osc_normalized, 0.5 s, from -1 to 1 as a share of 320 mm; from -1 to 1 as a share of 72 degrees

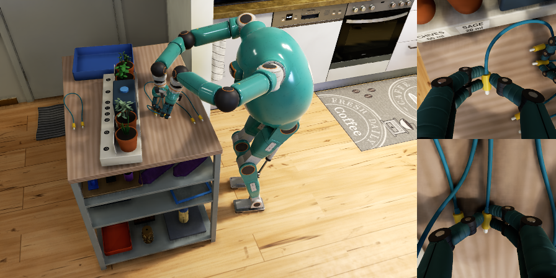R 530 38 18, -3 6 -100, -99 -10 3, 6, tips 0 -12 144, 12 11 146, -12 11 146. L 524 199 126, 34 -3 -94, -20 -98 -4, 6, tips 0 12 144, 12 -10 146, -12 -11 147. Base. Camera 523 1566 1293, -11 -71 -70, -99 13 2

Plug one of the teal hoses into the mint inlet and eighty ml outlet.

[-0.001, 0.010, 0.210, 0.000, 0.000, 0.000, 1.00, 0.000, 0.000, 0.000, 0.000, 0.000, 0.000, 0.000, 0.000, 0.000, -0.004, 0.001, 0.000, 0.000, 0.000, -0.007, 1.00, 0.000, 0.000, 0.000, 0.000, 0.000, 0.000, 0.000, 0.000, 0.000, 0.000, 0.000, 0.000]
